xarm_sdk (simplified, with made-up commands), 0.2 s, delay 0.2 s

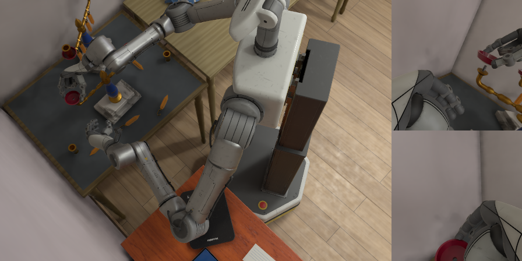R 729 187 294, -3 67 -74, 100 5 0, 35, tips 13 15 134, 16 83 135, 7 48 68, -11 47 60. L 622 223 192, 29 -79 -54, -94 -34 0, 29, tips 15 -28 134, 24 -73 136, 7 -74 136, -11 -75 132. Base. Camera -29 705 1702, 17 -34 -92, -95 -31 -7
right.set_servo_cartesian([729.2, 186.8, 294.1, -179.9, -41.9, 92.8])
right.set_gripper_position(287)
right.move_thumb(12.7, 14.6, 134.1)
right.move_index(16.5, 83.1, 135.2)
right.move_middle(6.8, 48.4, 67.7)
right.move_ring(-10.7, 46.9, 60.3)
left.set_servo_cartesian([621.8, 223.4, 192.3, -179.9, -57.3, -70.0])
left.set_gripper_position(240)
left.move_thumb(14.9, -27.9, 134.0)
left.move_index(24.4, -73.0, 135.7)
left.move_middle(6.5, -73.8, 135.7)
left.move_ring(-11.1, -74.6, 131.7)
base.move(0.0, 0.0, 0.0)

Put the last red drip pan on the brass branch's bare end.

right.set_servo_cartesian([729.5, 185.8, 291.8, -179.9, -41.9, 92.8])
right.set_gripper_position(161)
right.move_thumb(13.7, 26.7, 132.1)
right.move_index(17.4, 71.7, 133.5)
right.move_middle(6.8, 48.1, 68.3)
right.move_ring(-10.7, 47.0, 60.3)
left.set_servo_cartesian([621.9, 223.3, 192.3, -179.8, -57.3, -70.0])
left.set_gripper_position(236)
left.move_thumb(14.9, -27.6, 134.3)
left.move_index(24.5, -73.1, 135.8)
left.move_middle(6.5, -73.9, 135.7)
